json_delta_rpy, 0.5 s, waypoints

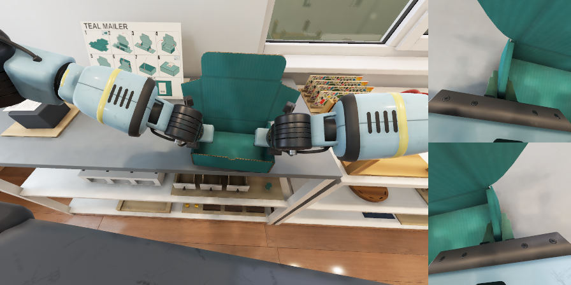R 557 -116 38, 55 1 -84, 2 -100 0, 9. L 546 114 37, 54 0 -84, 2 -100 1, 9. Base. Head 9 52. Camera 206 11 452, 61 9 -78, 15 -99 0

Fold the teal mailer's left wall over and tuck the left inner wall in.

{"right": {"position": {"x": -1.2, "y": 0.0, "z": -2.3}, "rotation": {"roll": -0.1, "pitch": 0.3, "yaw": -0.1}, "grip": 0.07}, "left": {"position": {"x": 0.4, "y": 0.5, "z": 0.4}, "rotation": {"roll": 0.1, "pitch": -0.4, "yaw": 0.3}, "grip": 0.07}, "base": {"forward": 0.2, "left": 0.1, "turn_left": 0.0}}
